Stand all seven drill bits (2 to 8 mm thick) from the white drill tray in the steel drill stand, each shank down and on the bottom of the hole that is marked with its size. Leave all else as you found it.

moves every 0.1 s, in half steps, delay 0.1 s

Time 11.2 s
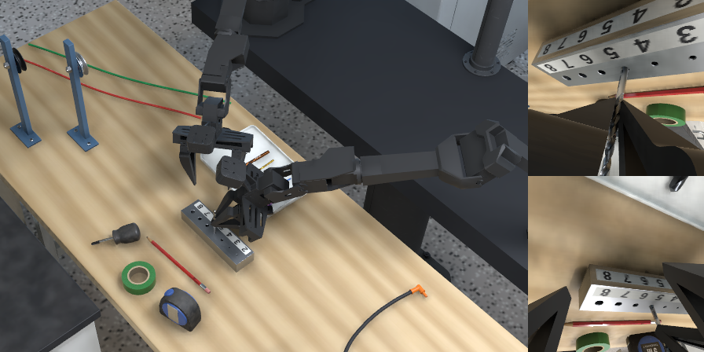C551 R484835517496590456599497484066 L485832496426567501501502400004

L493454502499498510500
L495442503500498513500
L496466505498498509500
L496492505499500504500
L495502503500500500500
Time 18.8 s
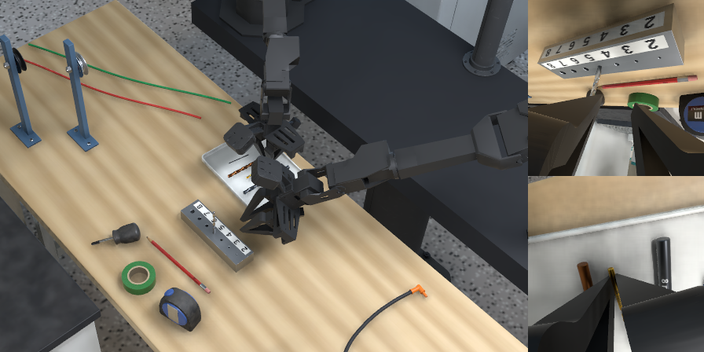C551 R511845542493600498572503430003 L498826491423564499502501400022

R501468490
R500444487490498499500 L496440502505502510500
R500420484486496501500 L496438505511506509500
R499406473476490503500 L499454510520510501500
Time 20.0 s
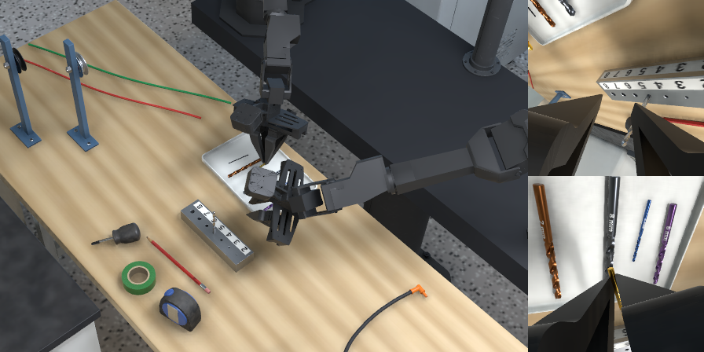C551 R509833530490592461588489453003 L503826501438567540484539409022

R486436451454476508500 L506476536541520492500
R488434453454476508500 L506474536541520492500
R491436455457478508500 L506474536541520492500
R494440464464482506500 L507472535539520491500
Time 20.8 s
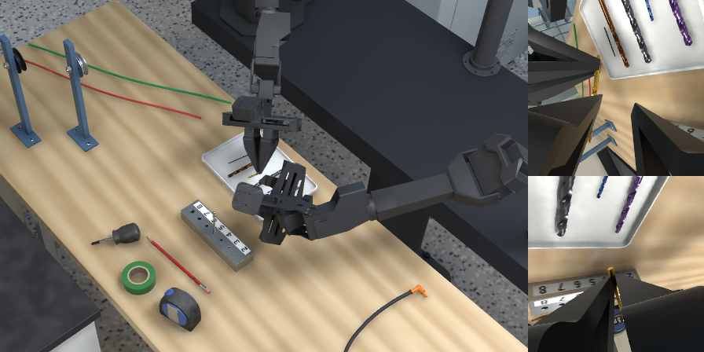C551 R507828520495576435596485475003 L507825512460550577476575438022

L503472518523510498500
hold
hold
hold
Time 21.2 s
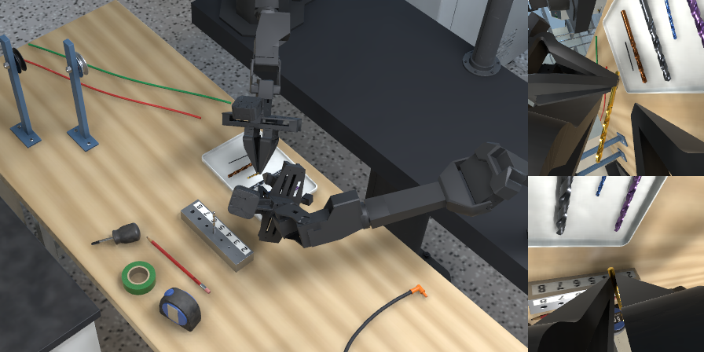C551 R507828520495576435596485475003 L508825515465544583476581446022

hold
L485478508500500506497
L477478517498502506496
L470480527
L470480532
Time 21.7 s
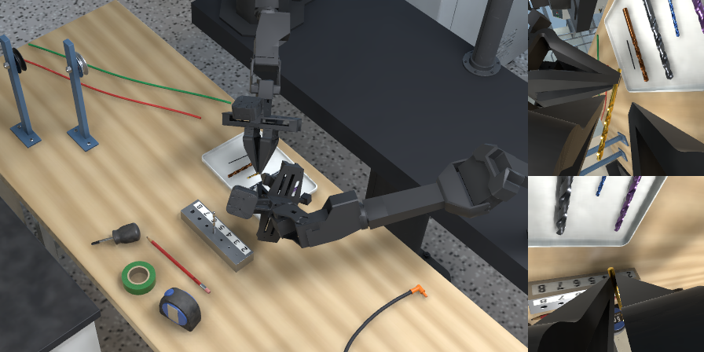C551 R507828520495576435596485475003 L506825516465544582477581446018

L476480525
L486478514
L492478504499502507500
hold
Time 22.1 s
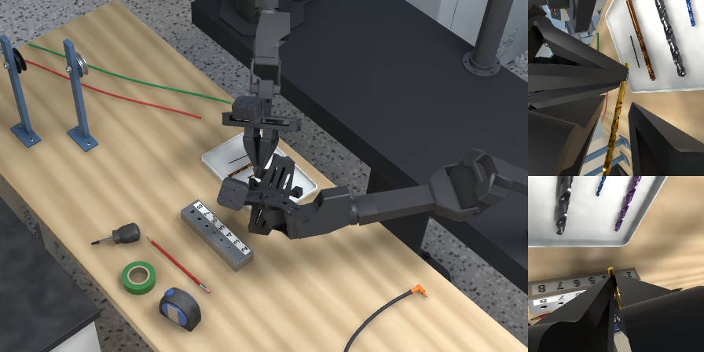C551 R507828520495576435596485475003 L503825519466545582476581446018

hold
L496478499500500506482
hold
hold
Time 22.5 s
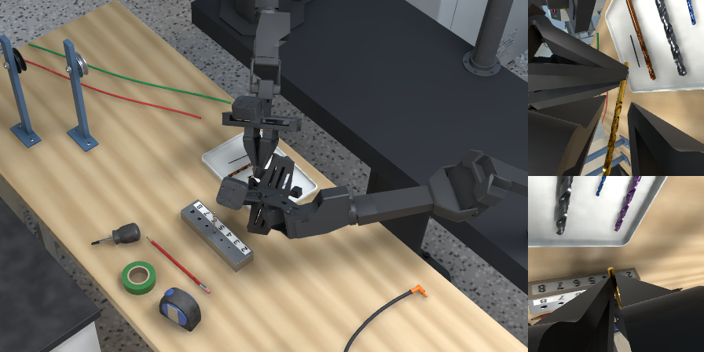C551 R507828520495576435596485475003 L503825519466545583475580446003

hold
R500456494490500499513
hold
hold
hold
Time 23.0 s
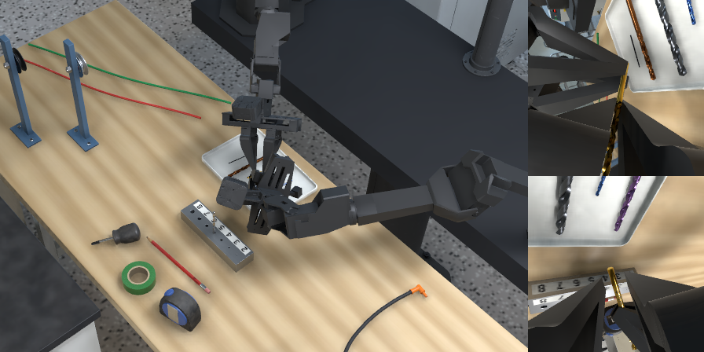C551 R507828520495576435596485475016 L503825519466545583475580446003

R498456496 L494472498499500507500
R498446506493500499500 L490450487497498510500
R490440512495500496515 L485426474490494515500
R472450499500500487500 L487428466481488516500
R447472479504502477519 L491436461472484518500
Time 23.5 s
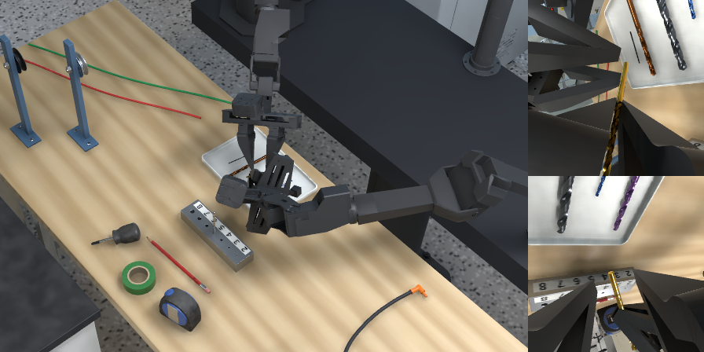C551 R506826521497577436596484476031 L502824517464548580476578442003

R425484455507504467500 L494436458465482520500
R413500442511506459514 L497440461461480522500
R413502439512506458500 L495444459459478520500
R423496440510504461506 L494446461459478520500
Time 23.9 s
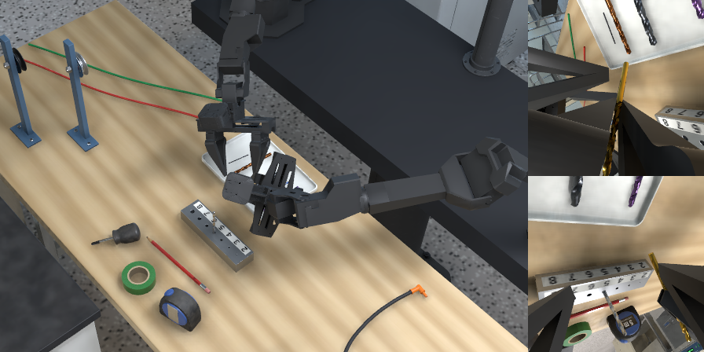C551 R496827516508581441592471473060 L502823511454558567478566428003

R441492449506504468500 L491446461459478520500
R457488464504502477500 L488448461459478520500
R477482475 L484448460458478522500
L480448462458478522500
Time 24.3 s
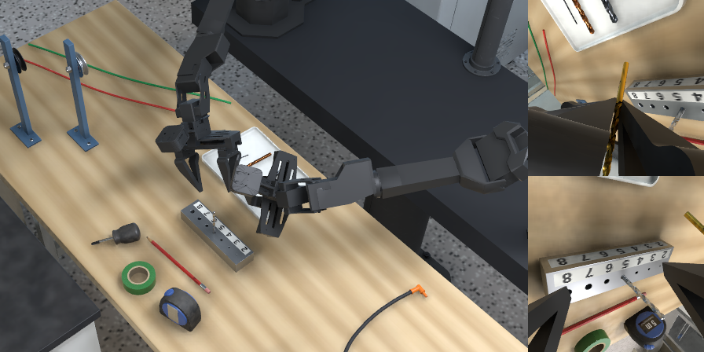C551 R485830509521582447585457469066 L500823503442569544486544411003

L476448464458480522500
L473452467458480522500
L469466466458480519500
L468480467459482518500
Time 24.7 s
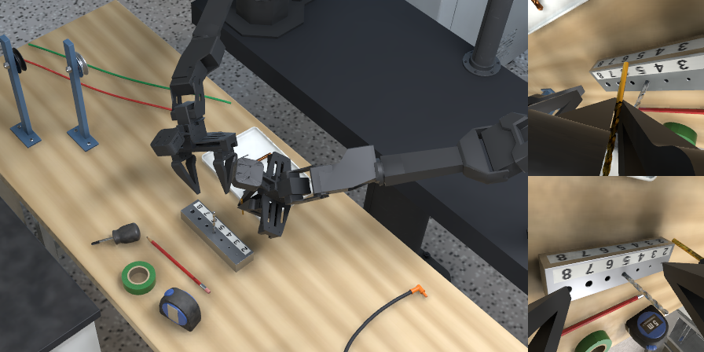C551 R485830509522582447585457469066 L497824498435573523494525403003

L465486470462484517500
L464490475466486516500
L463496482474490512500
L467492490
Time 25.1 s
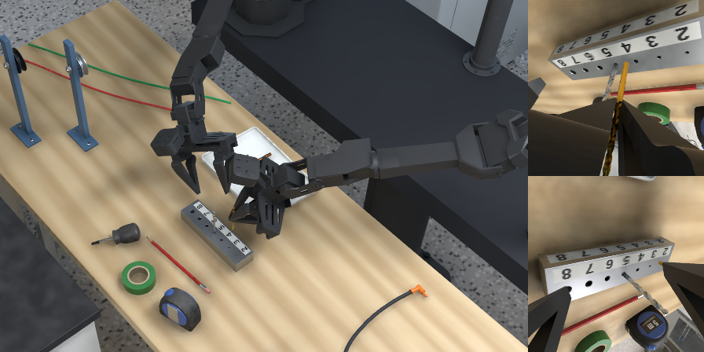C551 R485830509522582447585457469066 L492826493430571501504505400003

L473488495
L479482497
hold
hold
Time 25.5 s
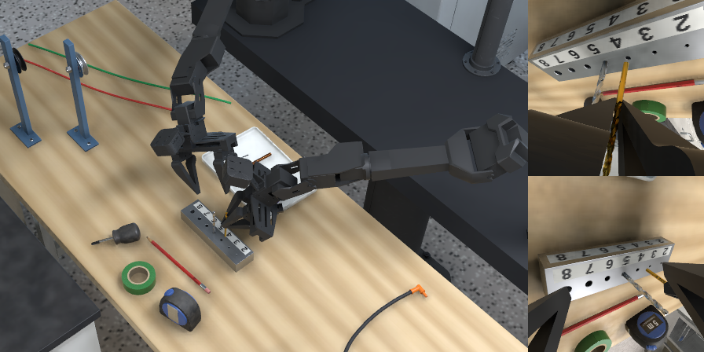C551 R485830509522582447585457469066 L489828492429571498504501400003

hold
hold
L490482499496504505500
L487490500493508505500
L486492498
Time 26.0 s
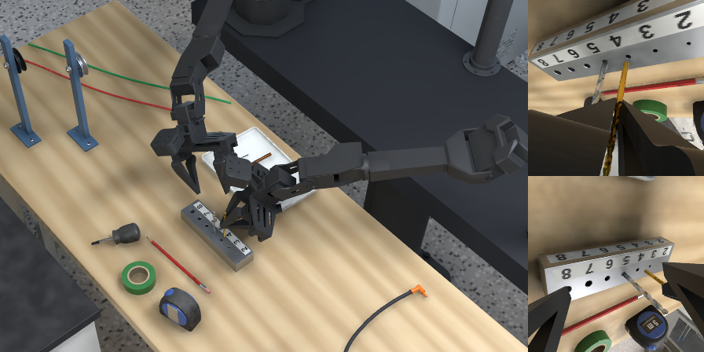C551 R485830509522582447585457469066 L489829492429571498502499400003

L487490497496504505500
L487484497
L488482495
L490484497
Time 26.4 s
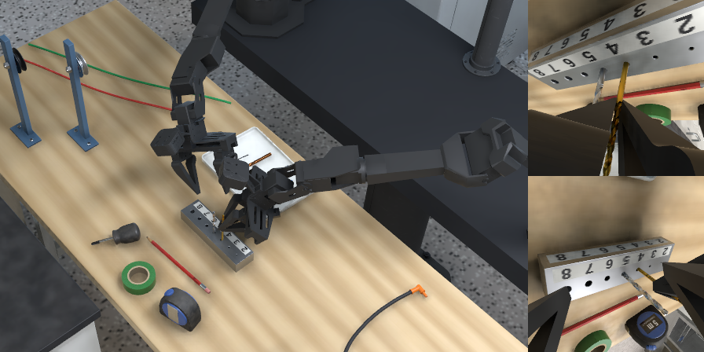C551 R485829508522582447585457469066 L488831492429571498500498400003

hold
L491484498
L491480498
hold
